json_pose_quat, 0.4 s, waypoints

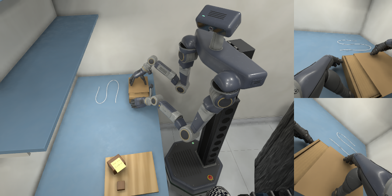R 389 -415 71, 3 -1 -100, 99 -17 3, 96, tips 15 -11 123, 21 106 124, 4 106 125, -12 107 121, -28 103 103. L 415 -251 36, -10 -70 -71, -99 14 0, 96, tips 16 12 123, 21 -105 125, 4 -107 126, -12 -107 122, -28 -105 102. Base. Camera 576 809 1026, -15 -73 -67, -97 23 -3
{"right": {"position": [0.389, -0.415, 0.071], "rotation": [0.012, 0.764, 0.645, 0.008], "gripper": 0.096, "thumb": [0.015, -0.011, 0.123], "index": [0.021, 0.106, 0.124], "middle": [0.004, 0.106, 0.125], "ring": [-0.012, 0.107, 0.121], "little": [-0.028, 0.103, 0.103]}, "left": {"position": [0.415, -0.251, 0.036], "rotation": [0.287, 0.608, -0.697, 0.250], "gripper": 0.096, "thumb": [0.016, 0.012, 0.123], "index": [0.021, -0.105, 0.125], "middle": [0.004, -0.107, 0.126], "ring": [-0.012, -0.107, 0.122], "little": [-0.028, -0.105, 0.102]}, "base": [0.000, 0.000, 0.000]}

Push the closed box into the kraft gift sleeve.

{"right": {"position": [0.388, -0.415, 0.068], "rotation": [0.008, 0.765, 0.644, 0.006], "thumb": [0.015, -0.010, 0.124], "middle": [0.004, 0.106, 0.126], "ring": [-0.013, 0.107, 0.122], "little": [-0.028, 0.104, 0.102]}, "left": {"position": [0.412, -0.274, 0.036], "rotation": [0.286, 0.608, -0.697, 0.251], "thumb": [0.016, 0.011, 0.124], "index": [0.021, -0.106, 0.124]}}
